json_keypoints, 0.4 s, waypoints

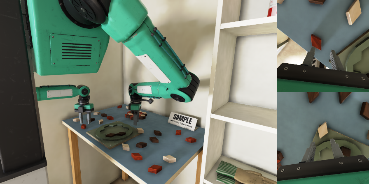R 436 91 76, 0 1 -100, -74 -67 0, 42. L 206 340 53, 0 -1 -100, 68 -74 1, 42. Camera -94 -607 452, 60 77 -21, 79 -62 0
{"right": {"points": [436.1, 89.5, 196.4, 458.9, 111.2, 76.5, 413.0, 69.8, 76.2]}, "left": {"points": [205.6, 341.1, 172.8, 226.6, 317.2, 53.0, 184.8, 362.8, 52.6]}}

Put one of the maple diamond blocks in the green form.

{"right": {"points": [452.8, 67.4, 176.5, 475.2, 89.4, 56.6, 429.9, 47.2, 56.4]}, "left": {"points": [206.6, 340.8, 173.0, 227.5, 316.9, 53.2, 185.9, 362.6, 52.8]}}
